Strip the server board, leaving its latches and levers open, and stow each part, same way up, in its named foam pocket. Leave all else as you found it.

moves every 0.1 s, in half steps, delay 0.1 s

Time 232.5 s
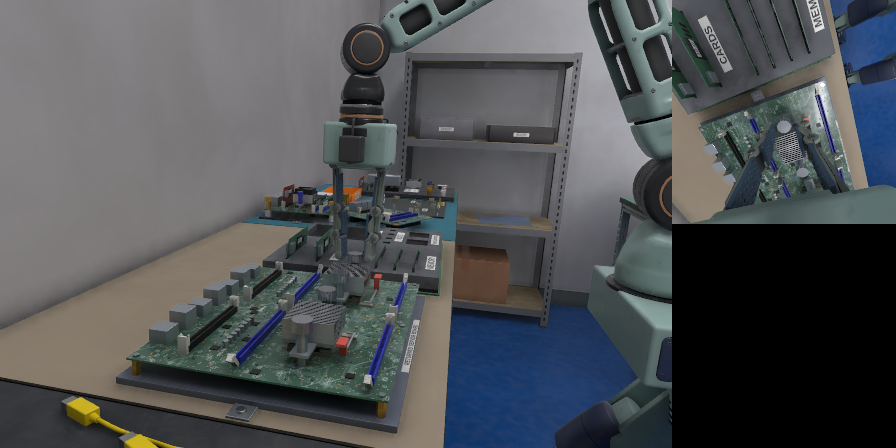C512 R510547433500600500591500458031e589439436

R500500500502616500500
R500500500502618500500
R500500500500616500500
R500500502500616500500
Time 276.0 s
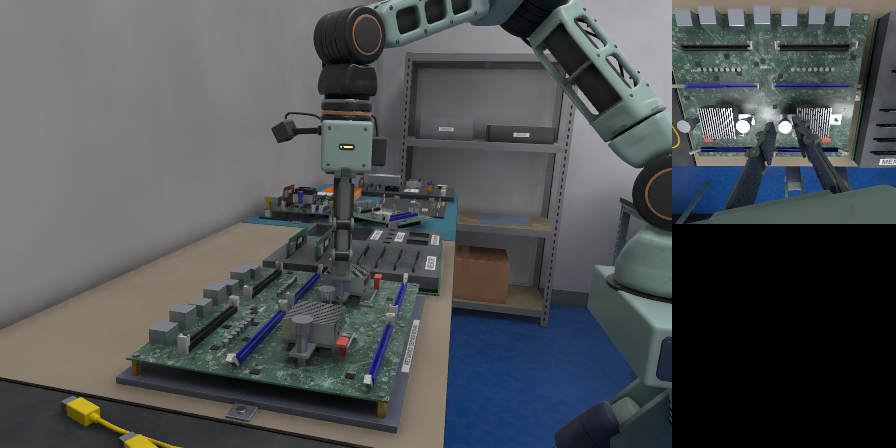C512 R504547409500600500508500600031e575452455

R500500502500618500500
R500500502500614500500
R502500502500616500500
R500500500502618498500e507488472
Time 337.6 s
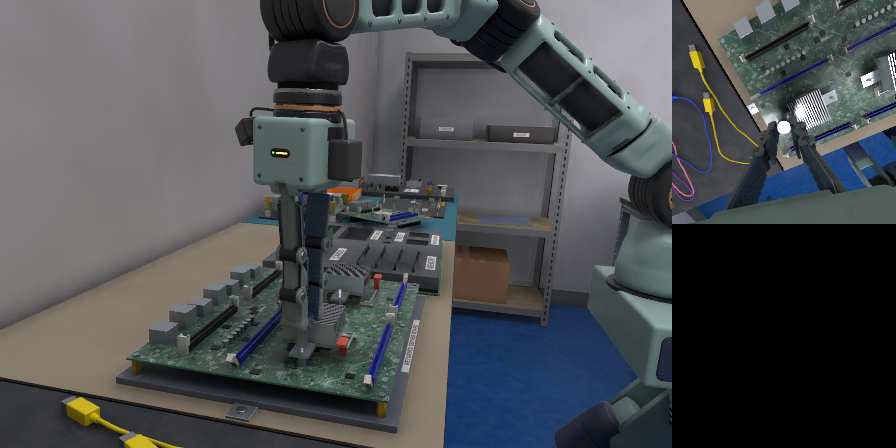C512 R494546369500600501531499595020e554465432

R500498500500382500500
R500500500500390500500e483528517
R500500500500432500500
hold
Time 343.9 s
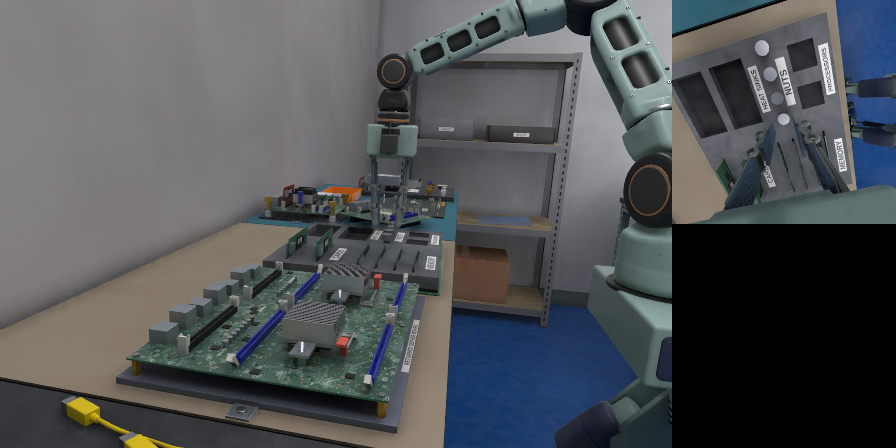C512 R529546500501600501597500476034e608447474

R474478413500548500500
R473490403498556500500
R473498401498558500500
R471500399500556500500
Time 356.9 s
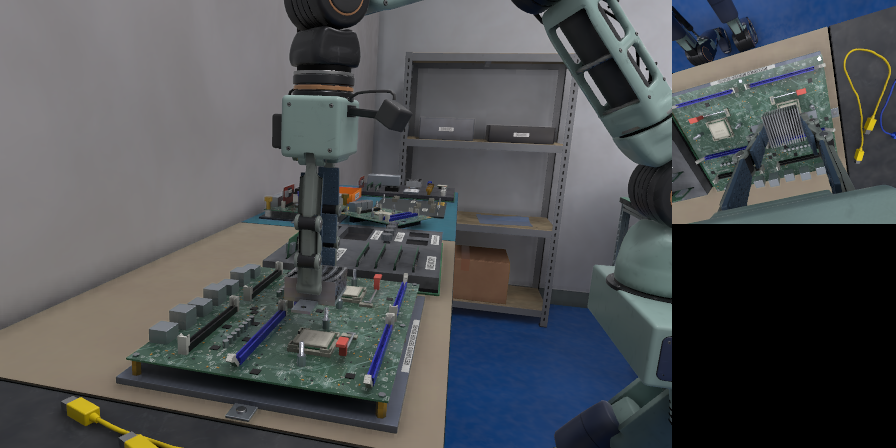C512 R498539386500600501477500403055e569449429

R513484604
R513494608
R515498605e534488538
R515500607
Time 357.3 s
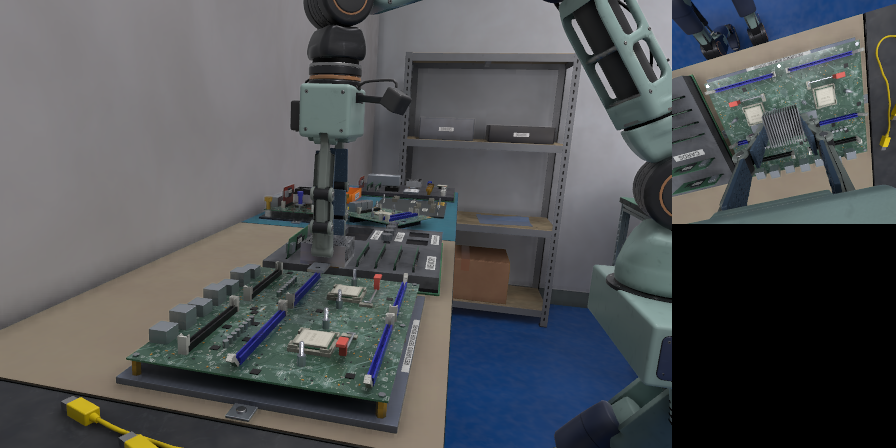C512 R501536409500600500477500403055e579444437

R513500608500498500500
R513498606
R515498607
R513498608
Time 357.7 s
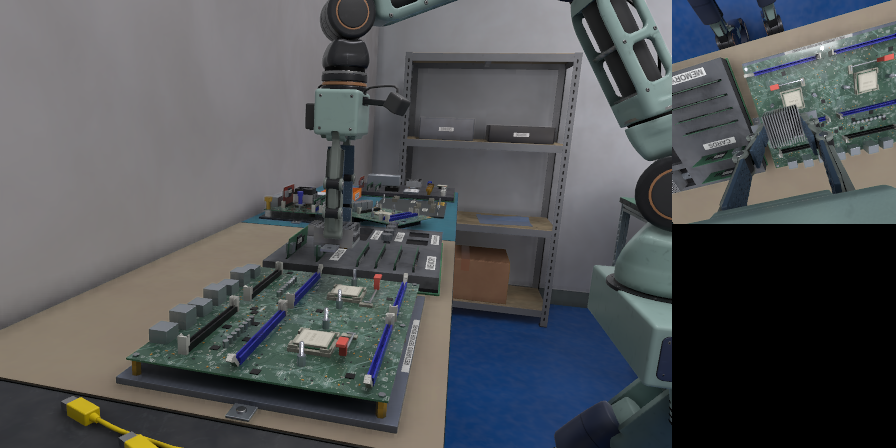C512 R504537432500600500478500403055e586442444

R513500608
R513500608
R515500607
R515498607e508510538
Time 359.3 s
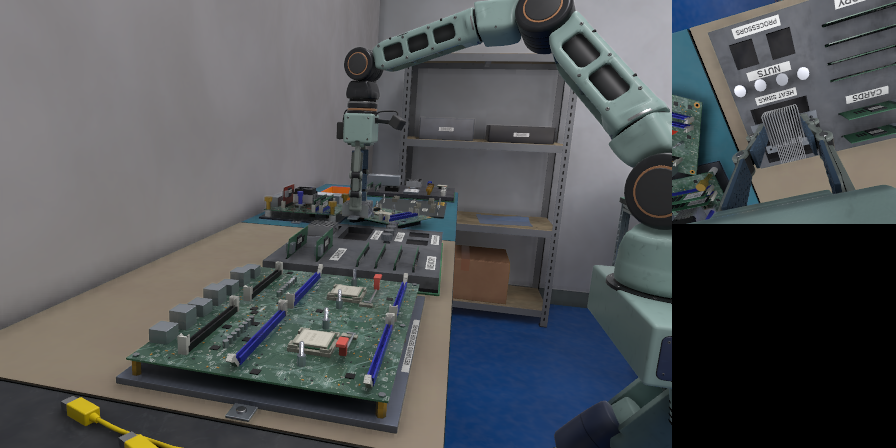C512 R515545520500600499478500402055e590456477

R500532502
R500514500500500500500
R500504498
hold
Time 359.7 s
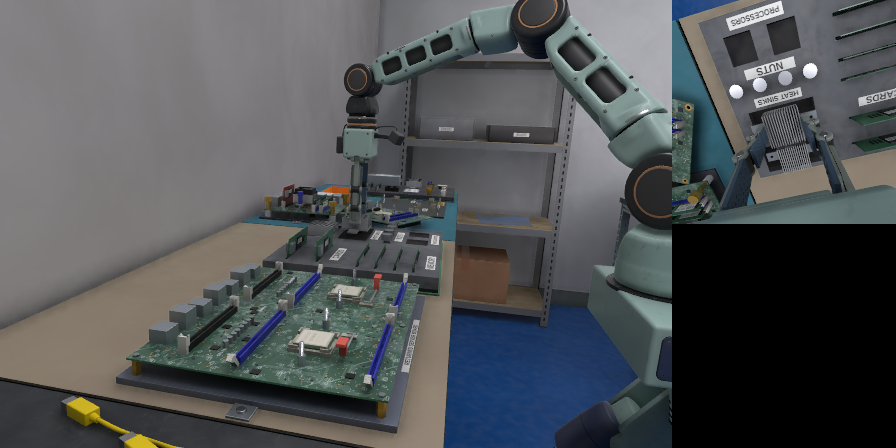C512 R515551520500600500478500402055e589458479

hold
R500504500
R500512500
R500518500
R500518500
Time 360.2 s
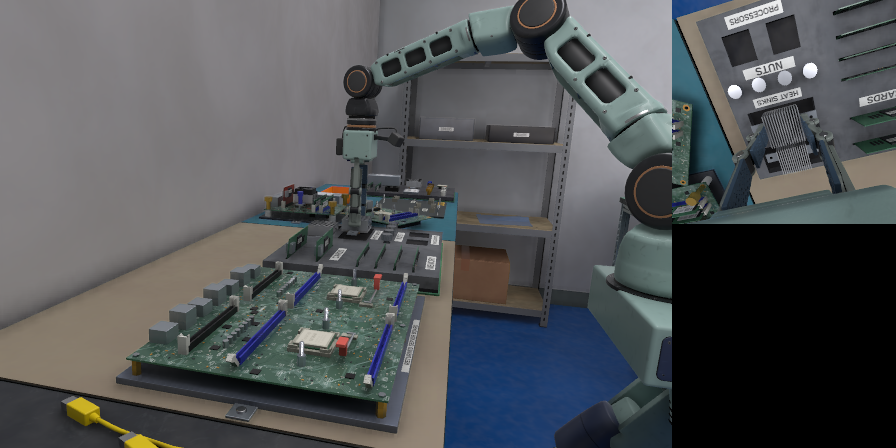C512 R515553520500600500478500402055e588459479

R502516500
R502514500
hold
hold
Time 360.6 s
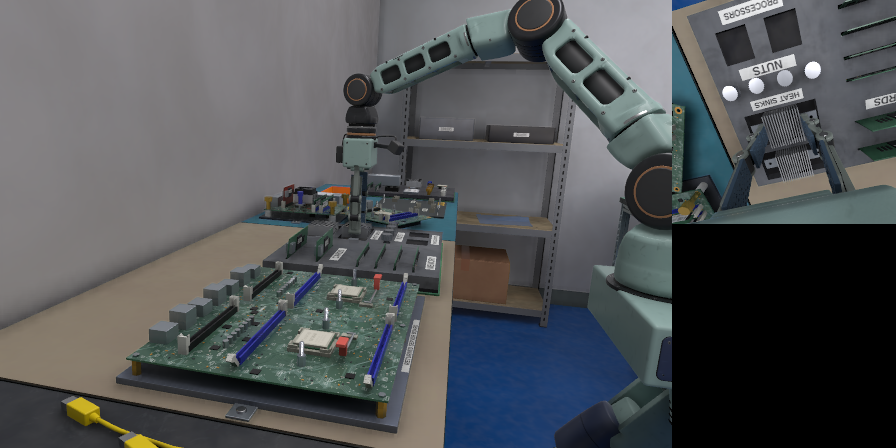C512 R515556520500600500478500402055e588460480

R500498500
hold
R500500500500500500512
hold
hold
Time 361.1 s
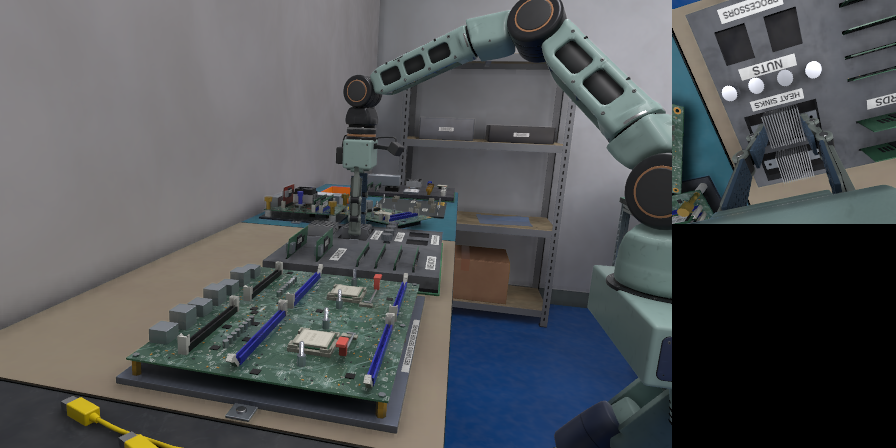C512 R515556520500600500478500402058e588460480

hold
hold
hold
R500488500
R500470498
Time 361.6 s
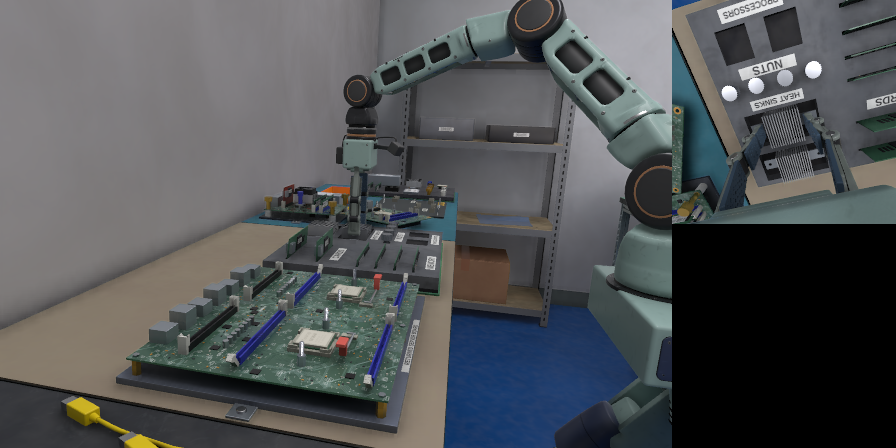C512 R515556520500600500478500402068e588460480

R500450494500502500500
R499438484500506500460
R496446452500514500460
R494460420500524500460
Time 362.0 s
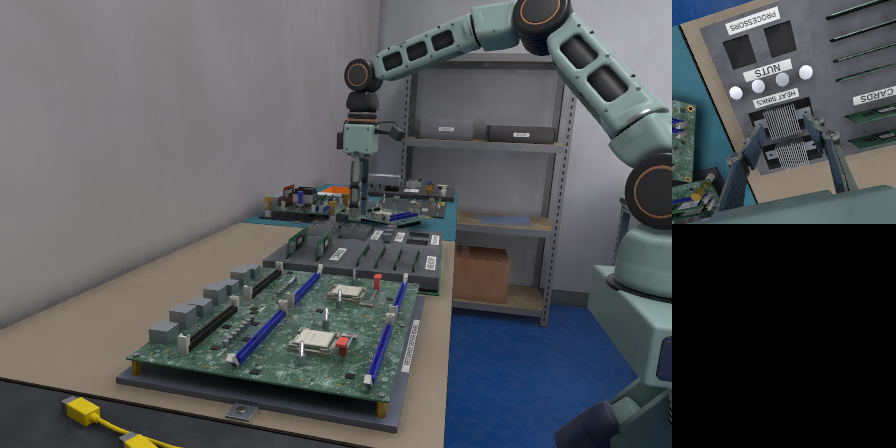C512 R515547518500600500476500403065e589456477

R491478400500530500470e510462449
R493490394500532500500e508466450
R493498388498534498500e506470448
R491498386498536500500e504474448
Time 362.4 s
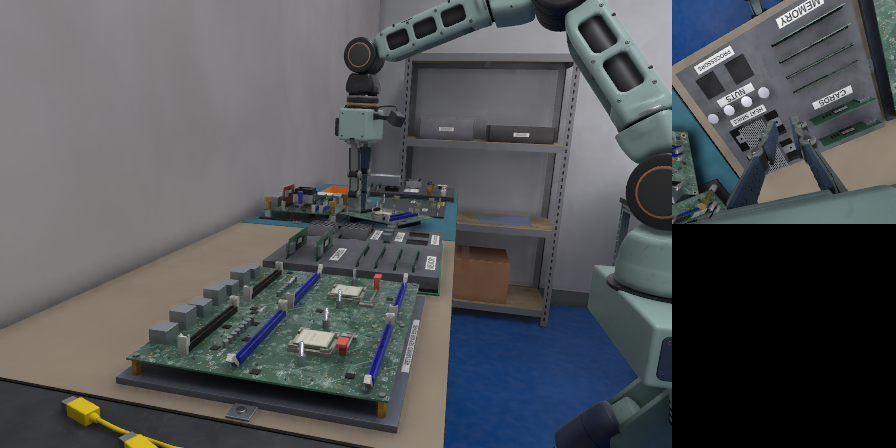C512 R513541495500600501453501411024e592446462

R491500390498534500500
R493500390498534500500
R493500388498534500500
R493498388500534500500
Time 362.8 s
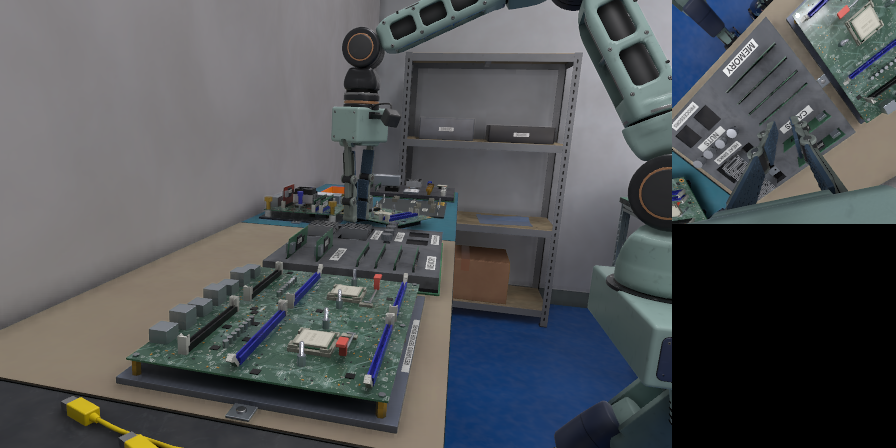C512 R512541474500600500434500425024e592442454

R493500388500534500500
R491500386498536500500
R491500388498536500500
R493500388498534500500
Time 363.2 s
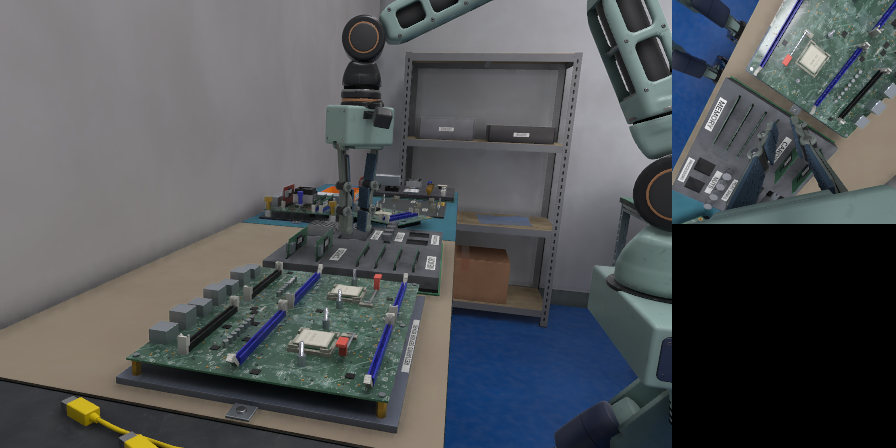C512 R510541449500600501417500444024e592440444

R493500386498534500500e487500477
R493500386498536500500
R491500388498536500500
R493500388500534500500
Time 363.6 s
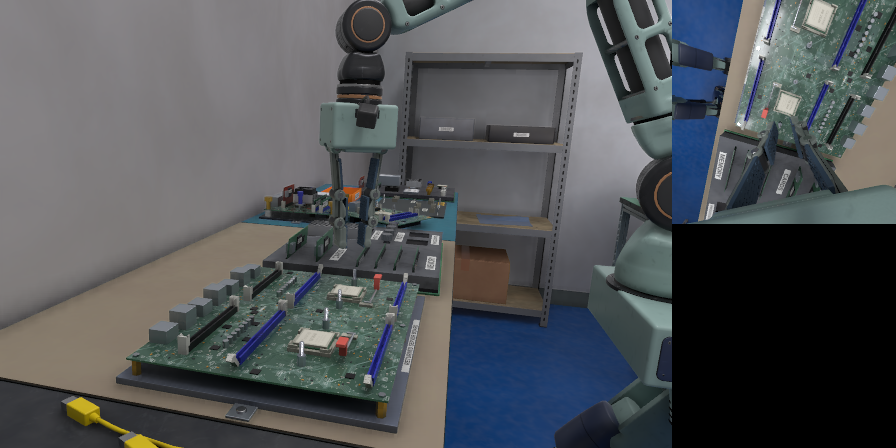C512 R508541424500600500405500468024e589439437

R493500390500534500500
R491500388498534500500
R491502388498534500500
R493504388498534500500
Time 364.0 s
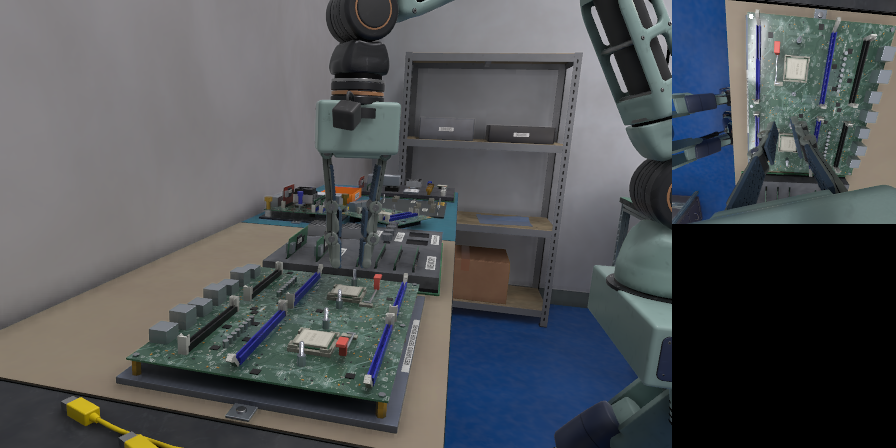C512 R507541400500600501400500493024e583441429

R493514390498534500500
R493526402500532502500e460524464
R495544432500522502500e465524474
R496556462498512500500
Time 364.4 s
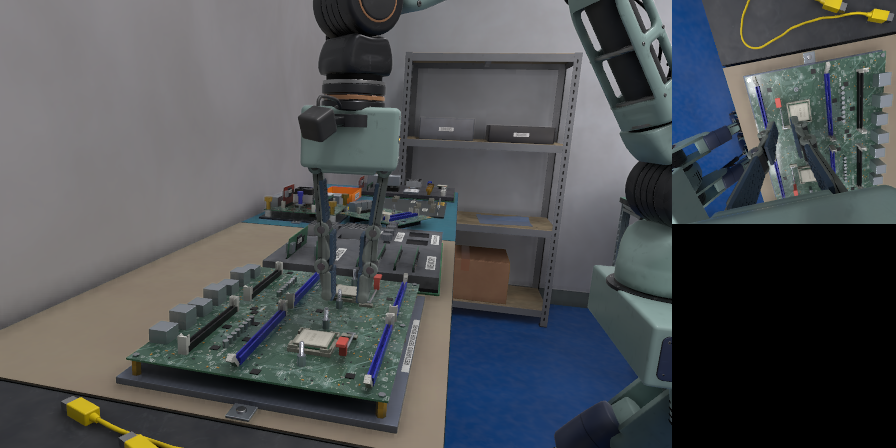C512 R505545374500600501402500520024e573447419

R499550486
R500534496
R500516502
hold
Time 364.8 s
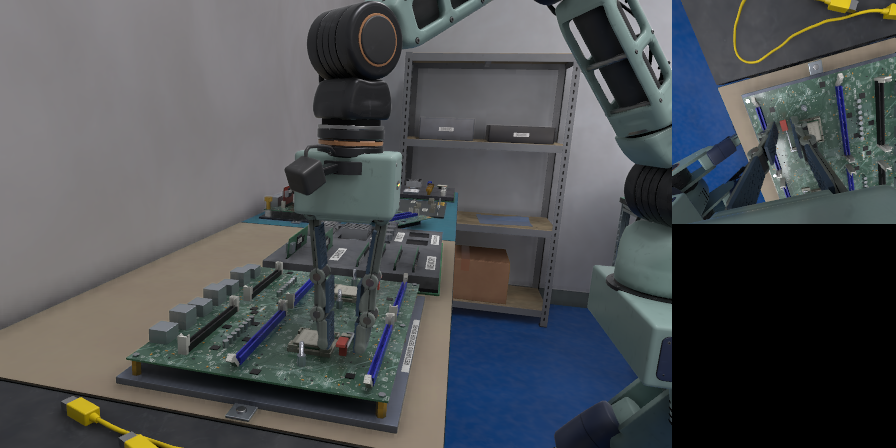C512 R505554371500600500403500523024e570450417

R500500502
hold
R500500500500500502476
hold
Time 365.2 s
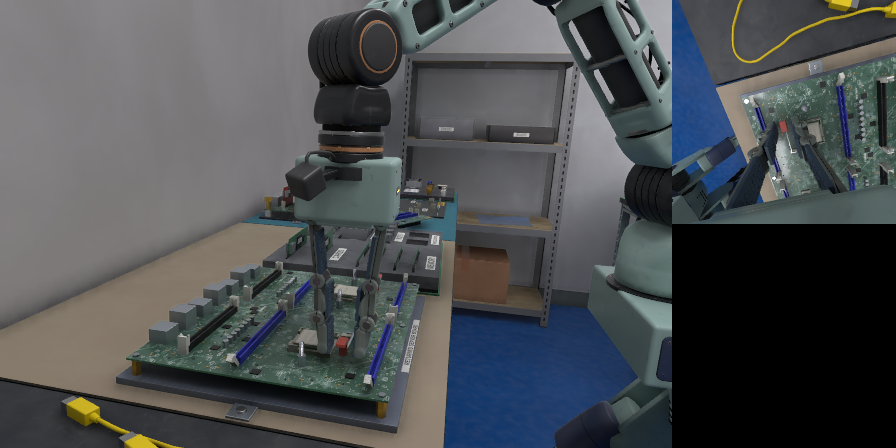C512 R504555372500600500403500523024e570450418

R500500500500500500500
R500500500
hold
hold
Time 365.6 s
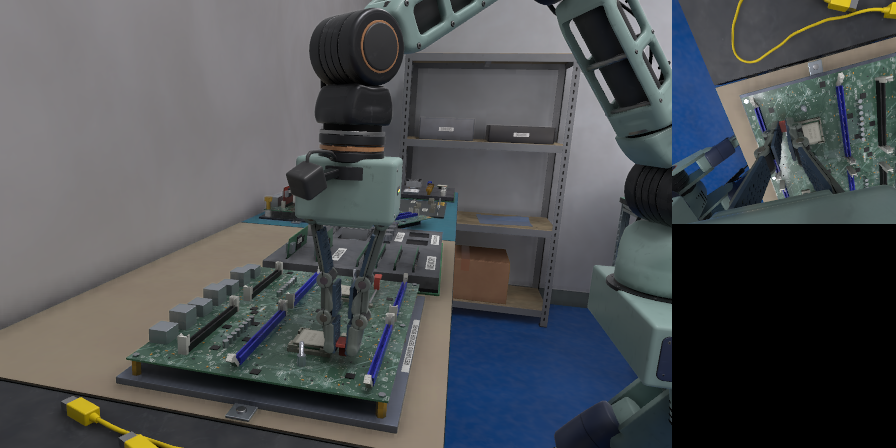C512 R504555372499600500403499523009e570449418

hold
hold
hold
hold
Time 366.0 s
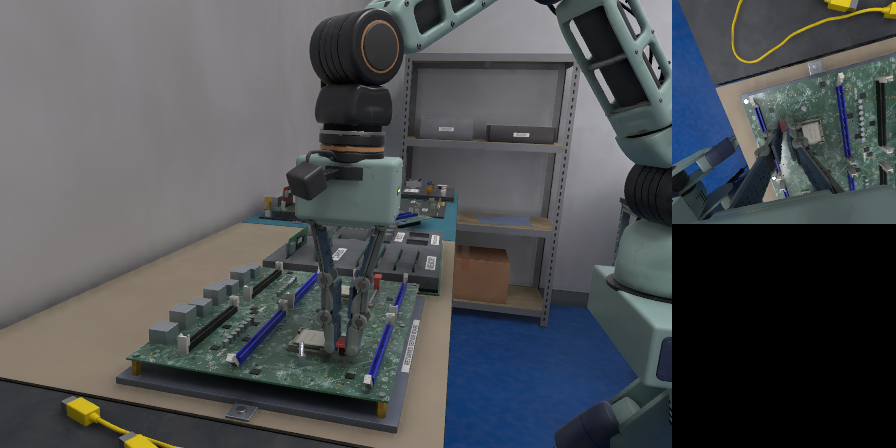C512 R504555372499600500403499523008e570449418

R500490504
R502478508
R505464518
R507450530
R510454538
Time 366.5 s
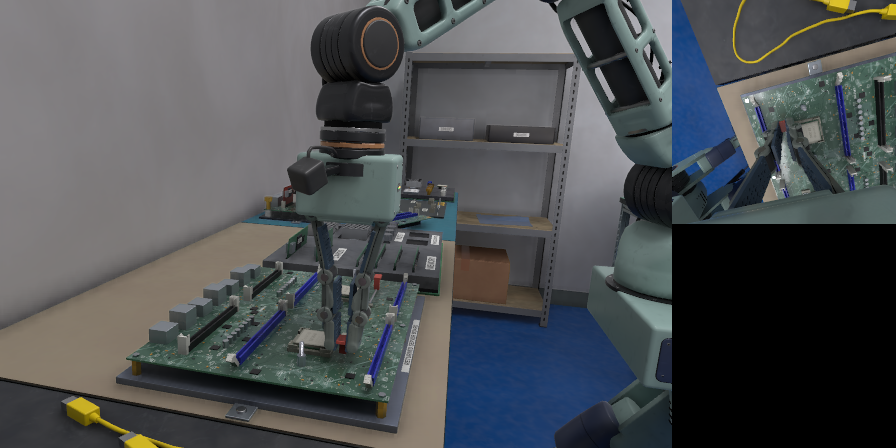C512 R505552372499600498403500523009e572448419

R510464542
R512472547
R513478553
R513488555
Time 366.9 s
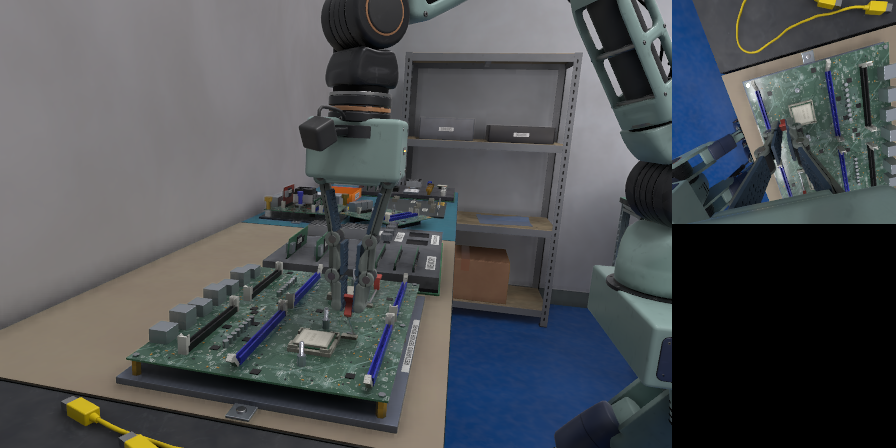C512 R506545379499600497403499523009e578444422

R513496555
R512502547
R510506542
hold
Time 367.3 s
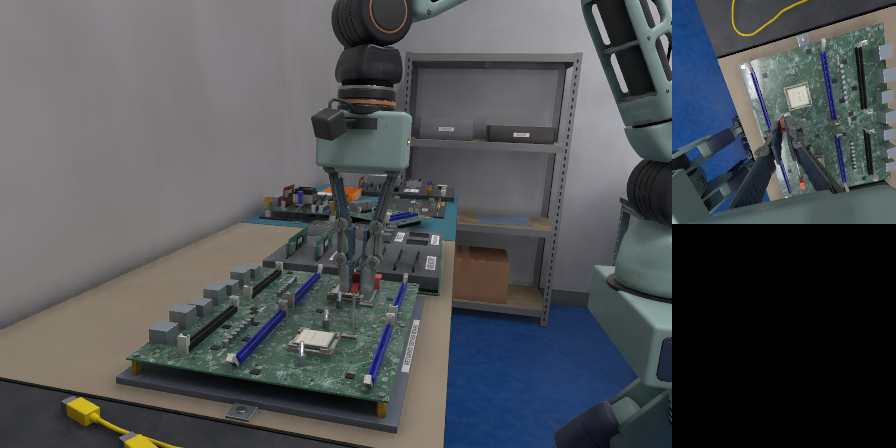C512 R509544388499600497403500523009e583441425

hold
R503502514
hold
hold
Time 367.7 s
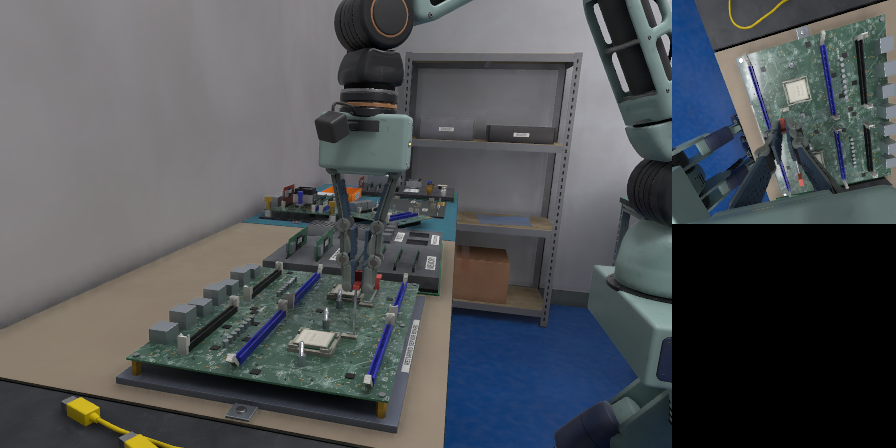C512 R509544390499600498403499523008e583441426

R502500510
R502500506506500498515
hold
hold
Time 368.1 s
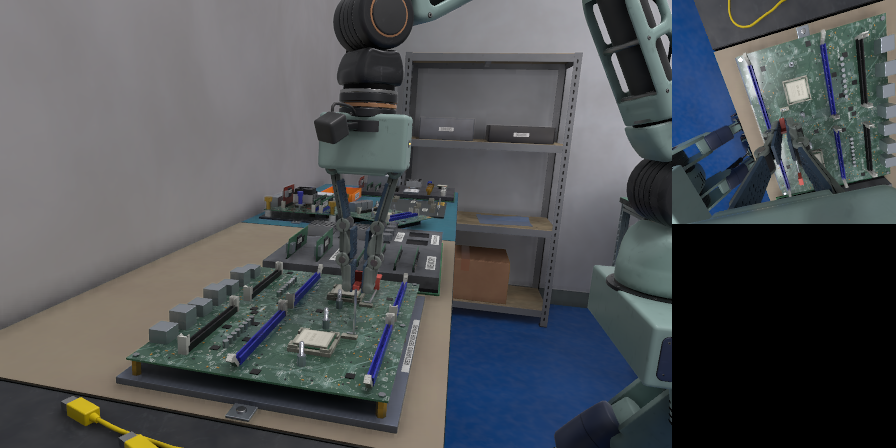C512 R509544391500600499403500523017e583441425

R500500500502500500500
hold
hold
R497502488500500500521
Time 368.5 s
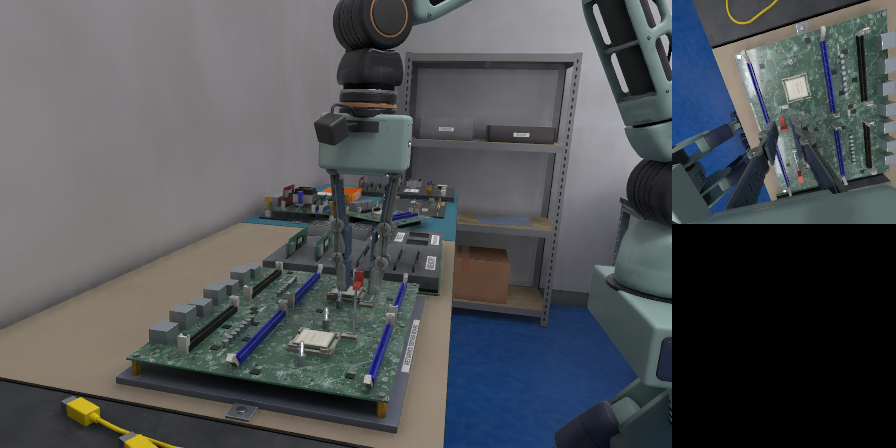C512 R509544390500600500403500523024e583441425

R493504476
R488506461
R484506451502500500500
R476510459510502498500e455528476
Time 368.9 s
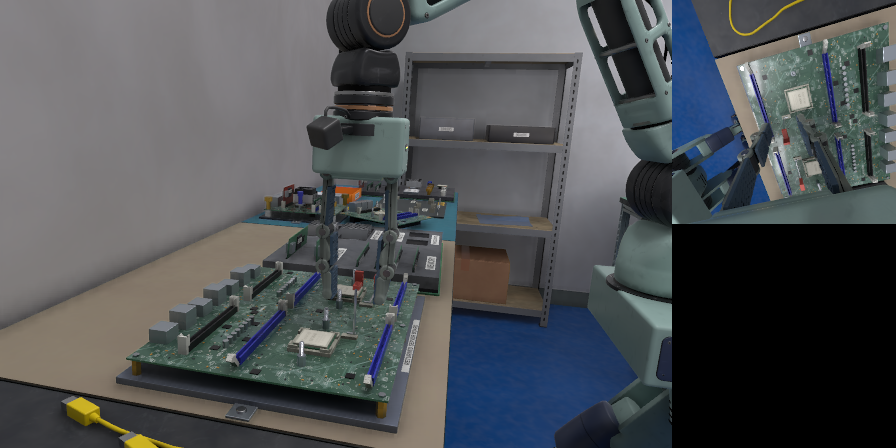C512 R507545383500600501403500523044e578444422

R465514478520502495500e442540469
R456522496526500495500
R456528506528498495500
R472528507520500495500
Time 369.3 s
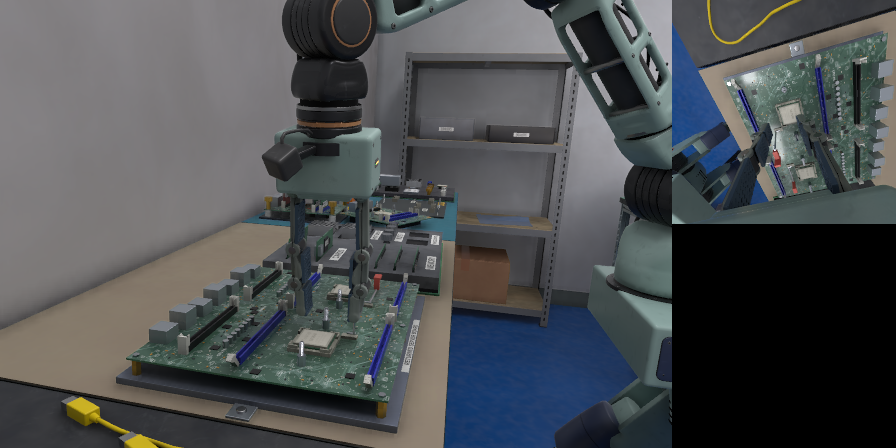C512 R498550381504598518403500524045e565454414

R490524502
R498512502
R500504500500498502500
hold
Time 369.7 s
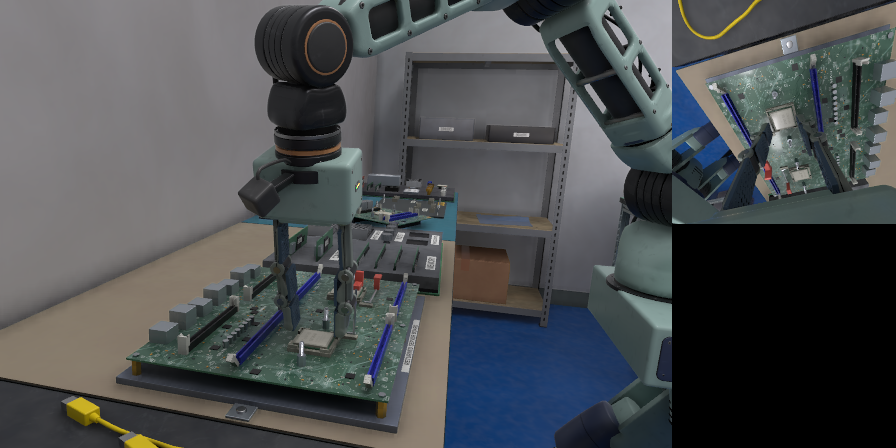C512 R497553381505597522403500524045e562457412

R500500500500500500500
hold
hold
R502506500
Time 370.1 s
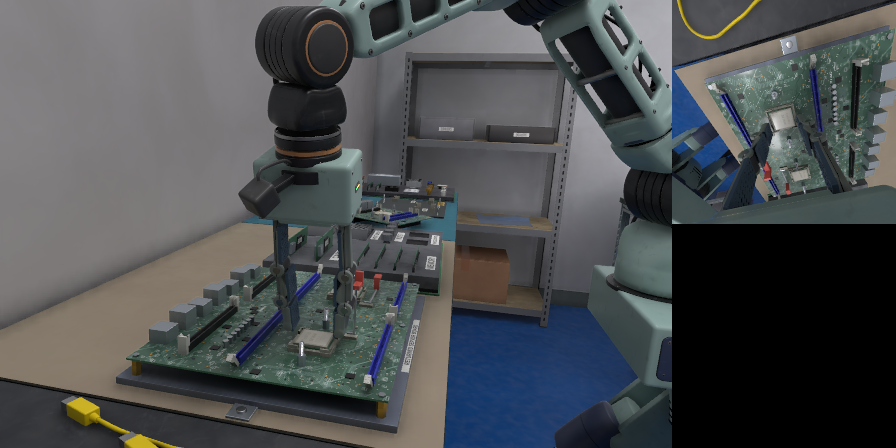C512 R497553381505597522403500524044e562457411

R502512500
R500514500
R500512500
R500508500
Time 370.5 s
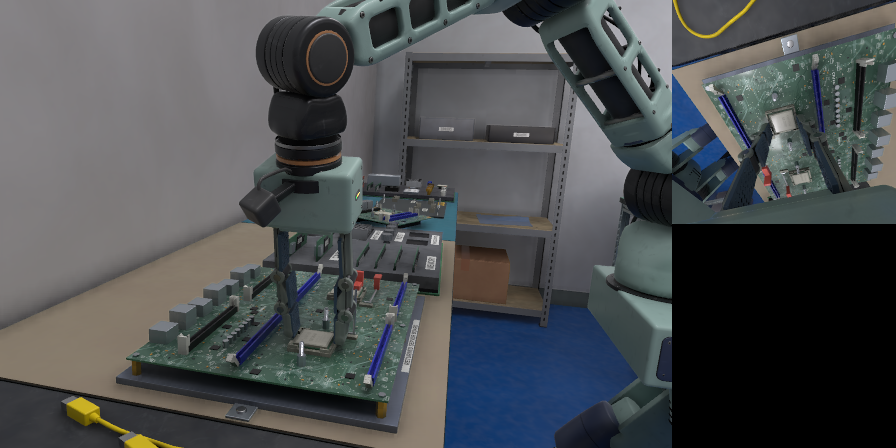C512 R497555381505597522403500524044e562457411

hold
hold
R500502500500500500490
R500502500500500500490
R500502500500500500490
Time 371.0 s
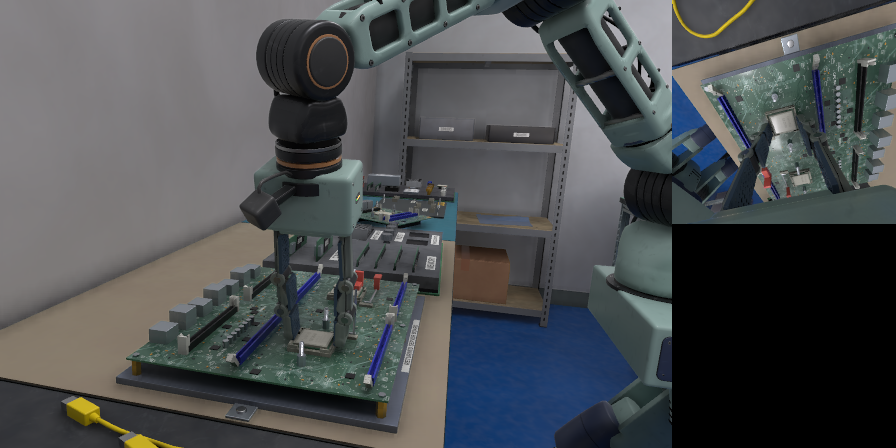C512 R497556381505597522403500524044e562458411

R500504500500500498460
R500502500500500500500
hold
hold
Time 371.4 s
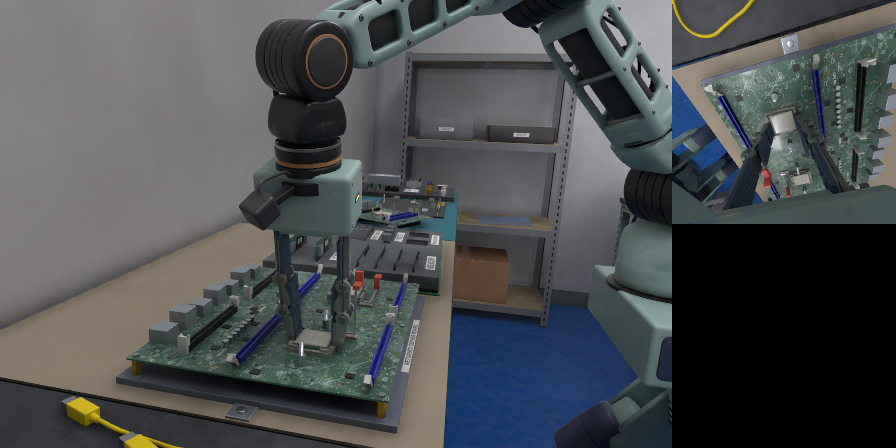C512 R497556381505597522403500524039e562458411

hold
R500494500
R500482500
R500462500
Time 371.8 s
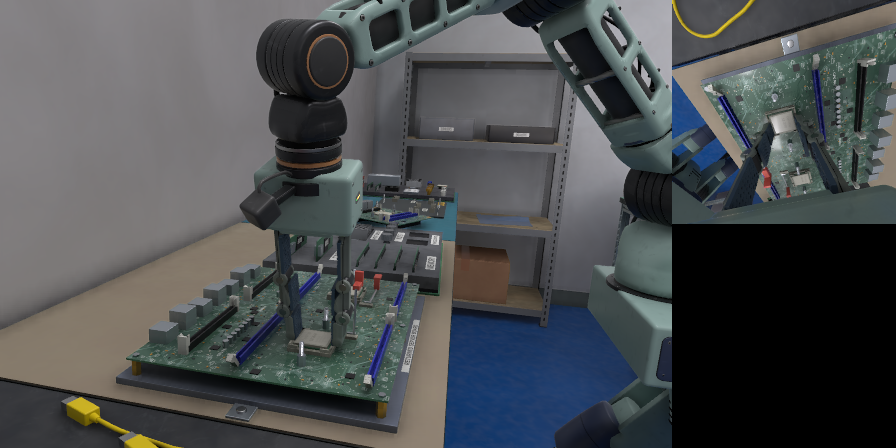C512 R497556381505597522403500524039e562457411

R500444500
R500428500
R500416504
R509428524e521478519
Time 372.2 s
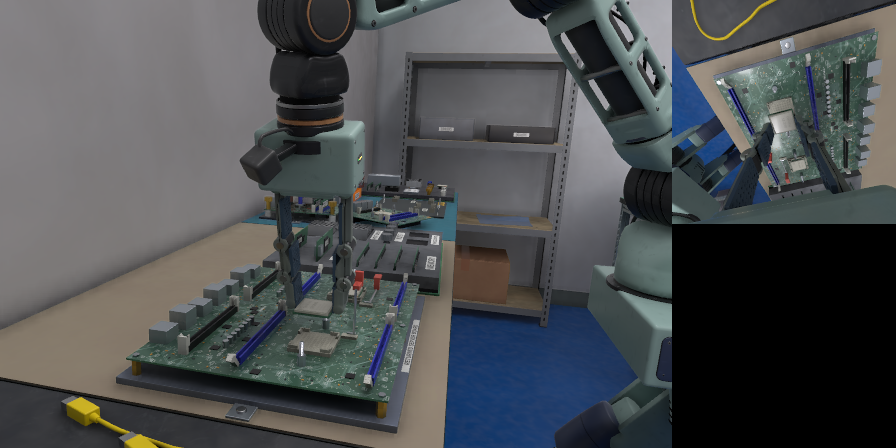C512 R497544381505598522403499524039e565454412

R518444547
R528464577
R534478592
R537492600
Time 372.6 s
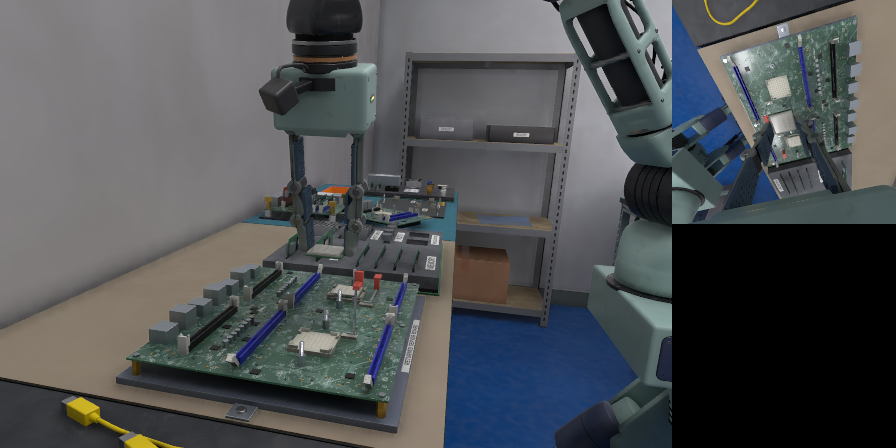C512 R502531394504598522403499524039e576445420

R539498600
R537500600
R537498600
R539498602
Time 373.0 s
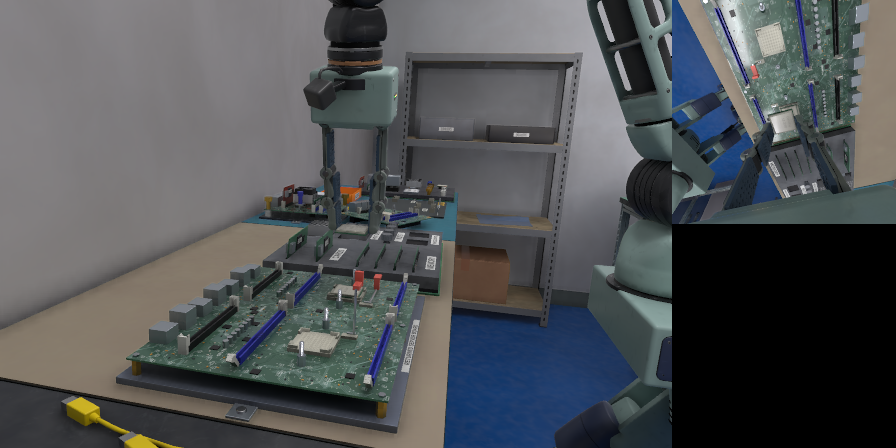C512 R510530416505598522403499524039e589438427

R539498602
R539500600
R537500600502498498500
R537500600
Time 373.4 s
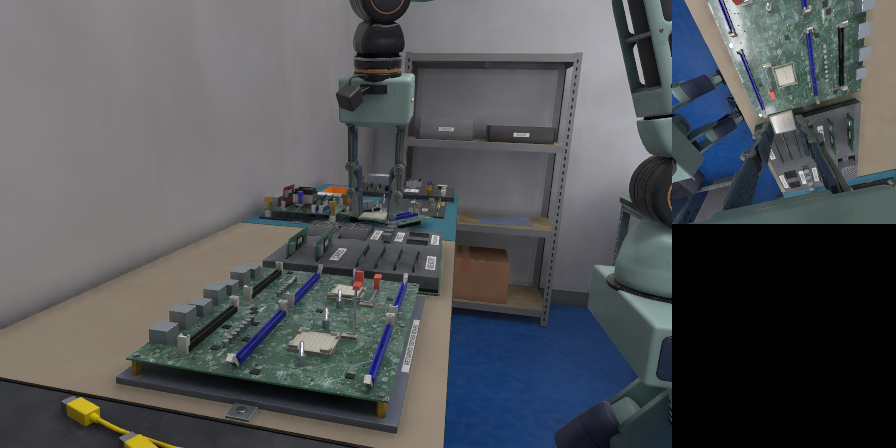C512 R519530438505598522403500523039e599435430

R537500600500500500500
R539500602
R539498602
R537498602
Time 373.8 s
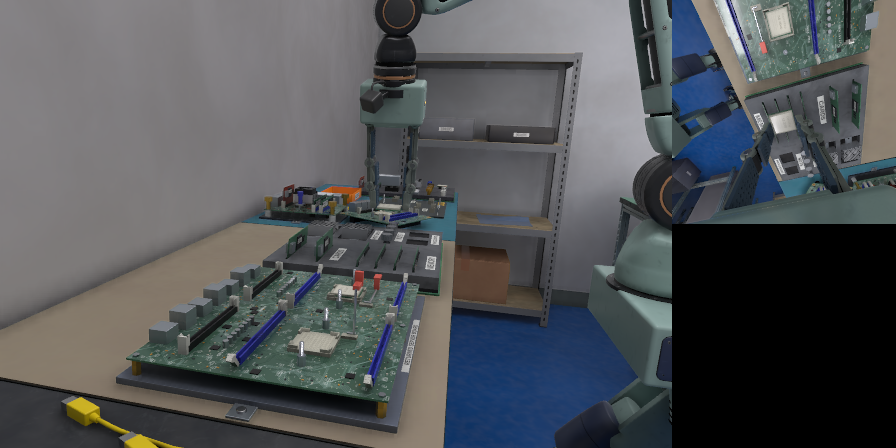C512 R526530458505598521403500523039e604434431

R537498600
R539500600502498500500
R539500600
R537500600
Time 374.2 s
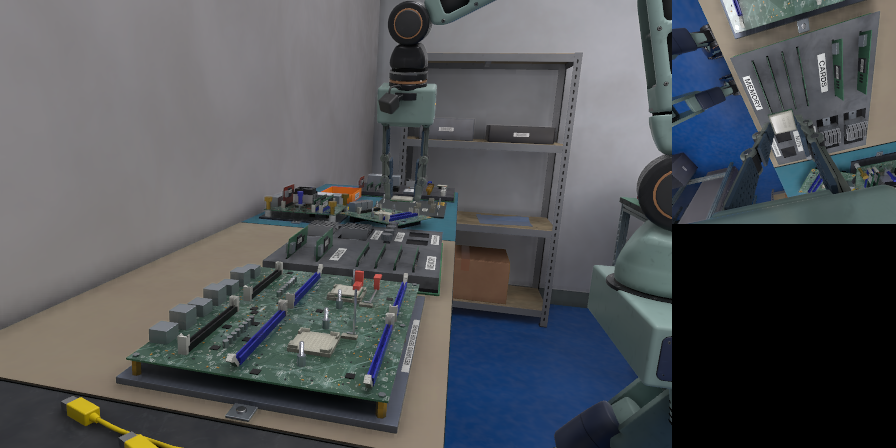C512 R535530483505598521402500522039e607433434

R539500602
R539502602
R537504600
R537516596
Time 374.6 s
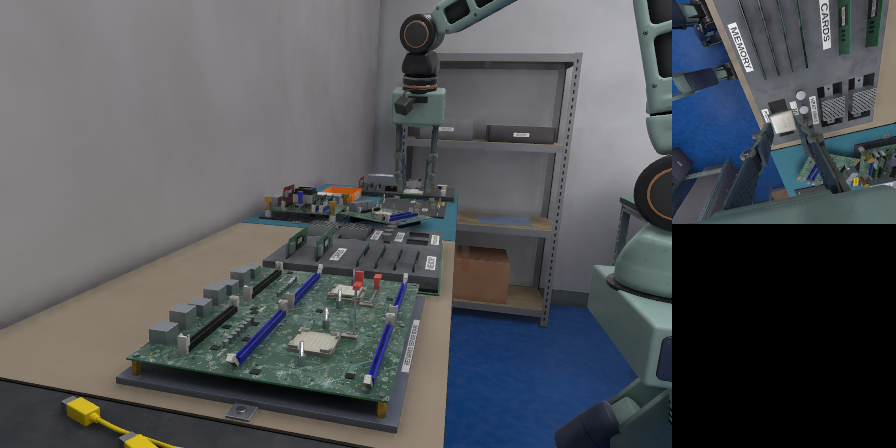C512 R543530502505598521402500522039e606434438

R532528587e488512543
R523546561
R511562529
R502576508
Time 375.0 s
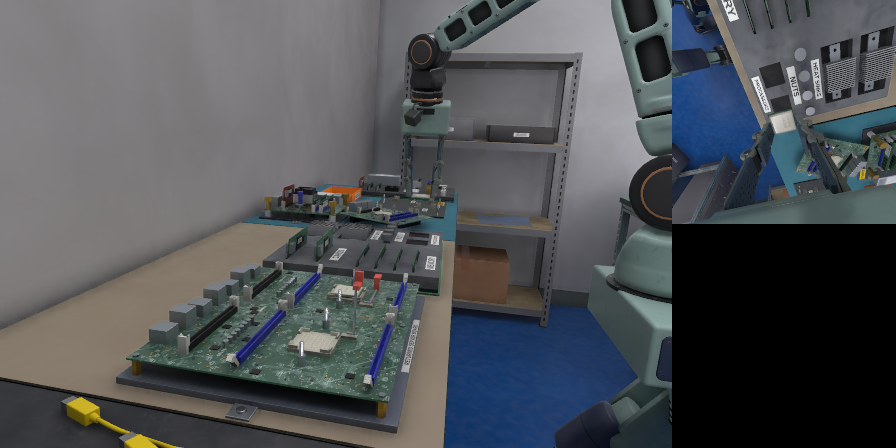C512 R549537520505598521402500522039e603437447

R500580502
R500562500
R500536498
R500516498
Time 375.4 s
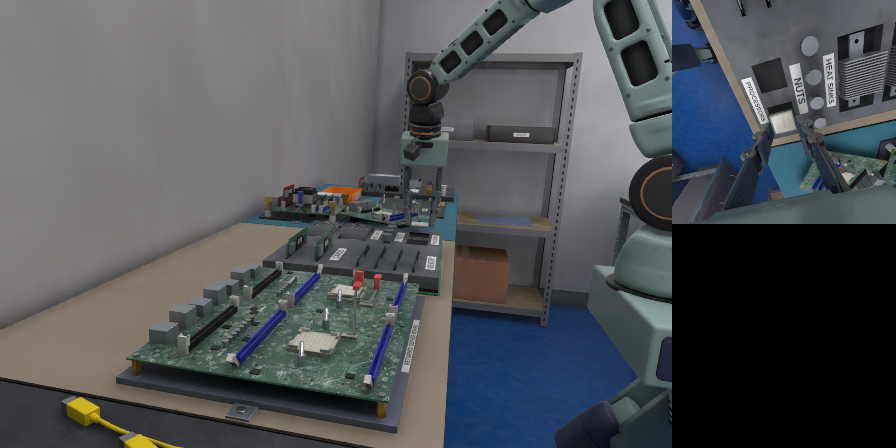C512 R550552522505597522402500522039e598439452

hold
hold
hold
R500502500
R500508500
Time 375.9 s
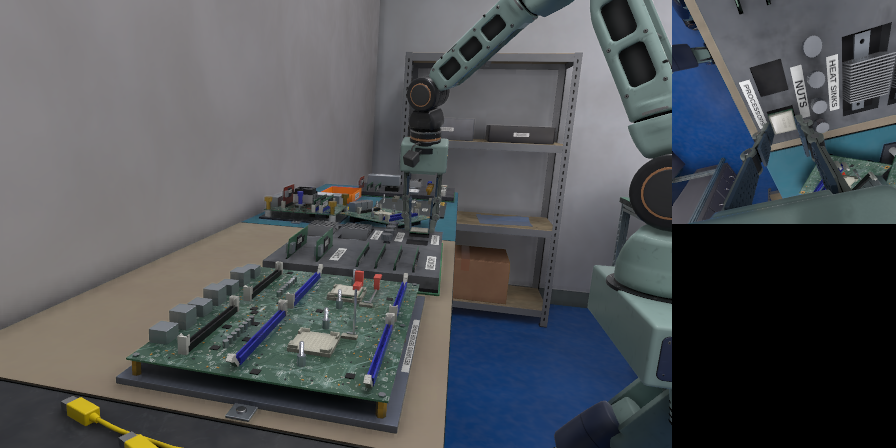C512 R550554521505597522402500522039e597440453

R500510500
R500508500
R500504500
R500502500
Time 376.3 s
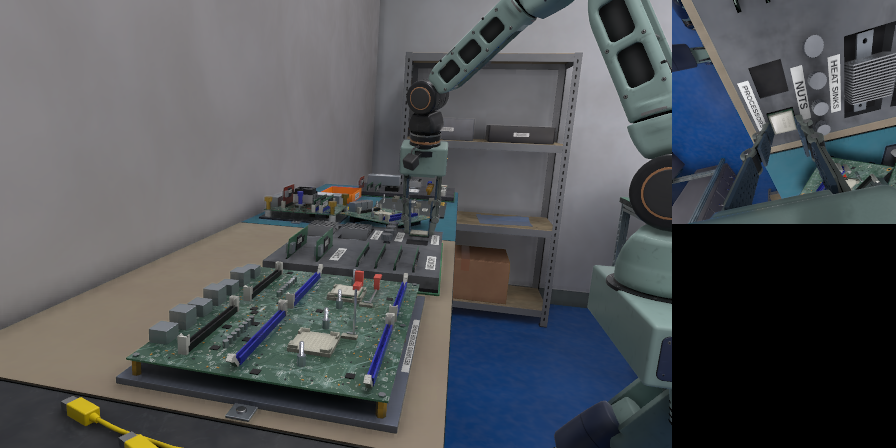C512 R550556521505597522402500522039e597440453

hold
hold
R500500500500500500510
R500500500500500500508
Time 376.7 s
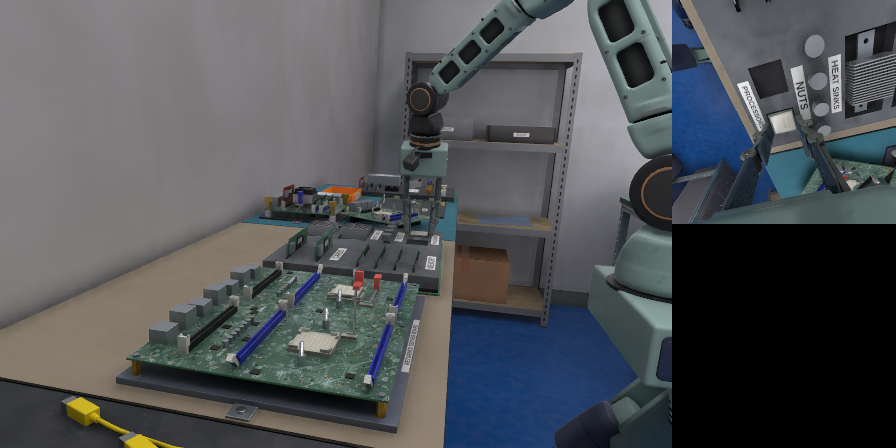C512 R550557521505597522402500522039e597440453

hold
hold
hold
hold
R500488500
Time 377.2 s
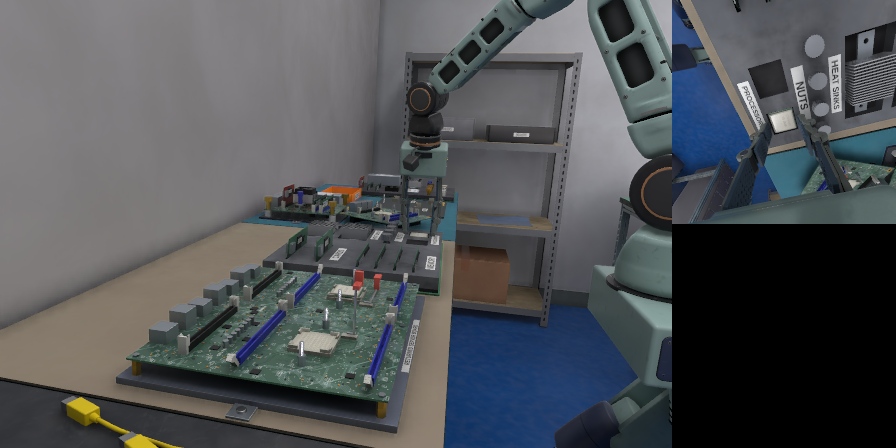C512 R550557521505597522402500522047e597440453

R500474498
R495458488
R491450472498500500477
R481456445496500500500
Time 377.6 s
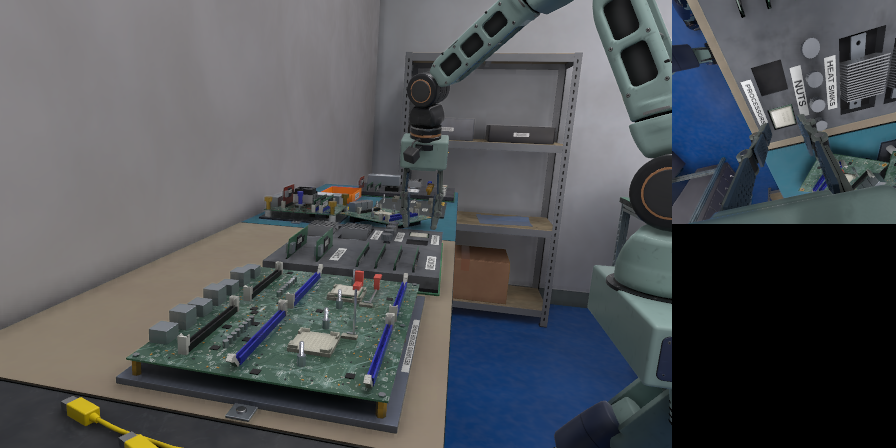C512 R549551520505597522402500522047e599439451

R472470419494500500500
R467486403494500500500
R467494401492500500500
R467498399492500502500
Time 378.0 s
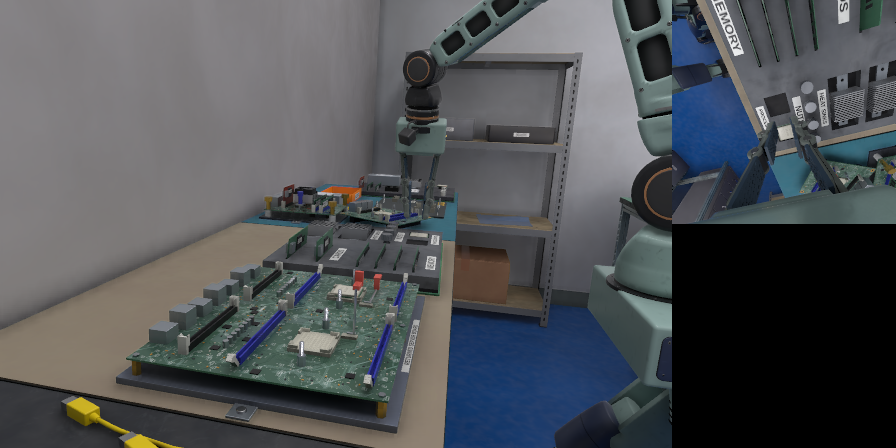C512 R543544502504598518402500522024e603435441

R467500399492502502500
R467502397492502502500
R465502400492500500500
R465500400492500500500
